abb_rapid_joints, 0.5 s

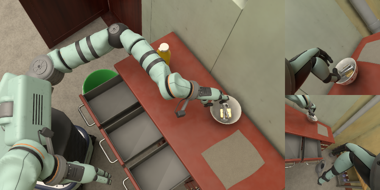R joints 164 70 -78 109 -117 124 -148, 471 -107 364, -1 0 -100, 100 0 -1, 81, tips 13 -10 103, 18 89 104, 3 90 105. L joints 124 64 -80 80 68 -74 94, 812 217 226, 47 2 -88, -85 -25 -46, 11, tips 14 -22 90, 14 -56 91, 5 -36 62. Torso joints 38. Camera 624 -141 1050, -8 38 -92, 98 20 -1
T_ROB_R: MoveAbsJ [164.4,70.1,-78.4,108.7,-116.8,123.8,-148.5], vmax, fine, tool0;
T_ROB_R: g_MoveTo 80.6;
T_ROB_R: Set_thumb [12.6,-10.3,103.3];
T_ROB_R: Set_index [17.8,89.0,104.3];
T_ROB_R: Set_middle [3.4,89.6,105.3];
T_ROB_L: MoveAbsJ [124.3,63.6,-80.0,80.4,67.9,-73.6,94.3], vmax, fine, tool0;
T_ROB_L: g_MoveTo 11.2;
T_ROB_L: Set_thumb [14.2,-22.3,89.9];
T_ROB_L: Set_index [14.5,-55.8,91.5];
T_ROB_L: Set_middle [4.8,-36.4,62.1];
Set_torso [37.6];

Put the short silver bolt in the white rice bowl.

T_ROB_R: MoveAbsJ [164.3,70.0,-78.4,108.7,-116.9,123.7,-148.5], vmax, fine, tool0;
T_ROB_L: MoveAbsJ [130.4,68.9,-78.5,94.7,76.9,-88.0,102.8], vmax, fine, tool0;
T_ROB_L: g_MoveTo 9.9;
T_ROB_L: Set_thumb [14.8,-23.4,90.4];
T_ROB_L: Set_index [14.4,-55.7,91.4];
T_ROB_L: Set_middle [4.7,-36.4,62.3];
